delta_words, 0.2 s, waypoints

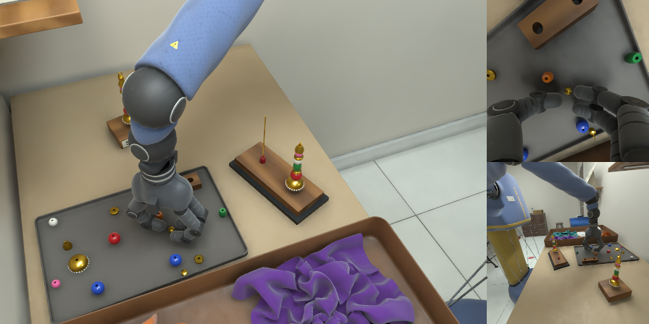R -143 799 523, -1 100 0, 98 0 -22, 15, tips 0 -19 159, 15 18 160, -15 18 160. Base. Camera 820, 1 75 66, 100 -1 0

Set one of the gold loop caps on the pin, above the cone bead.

R down 13 tipaway 0 open 1t500500500i500500500m500500500 B500500500
